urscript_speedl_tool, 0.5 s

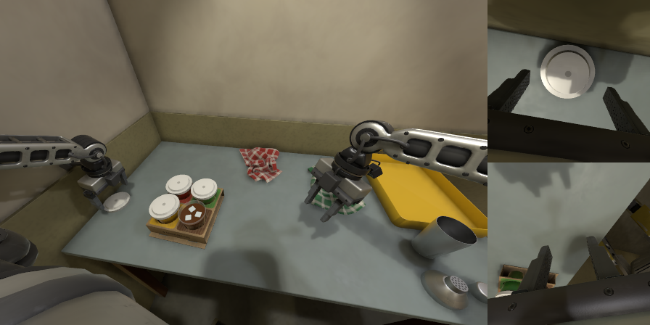R 190 374 250, -28 95 -14, 43 0 -90, 48. L -465 475 378, -20 98 5, 21 0 98, 100. Base. Camera 532, 0 66 75, 100 0 0

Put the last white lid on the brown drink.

speedl(in_tool([0.000, 0.000, 0.000, 0.00, 0.00, 0.00]), a=5) # right
rq_move(143) # right
speedl(in_tool([0.001, -0.002, 0.030, 0.00, 0.00, 0.00]), a=5) # left
rq_move(23) # left
set_base([0.000, 0.000, 0.000])
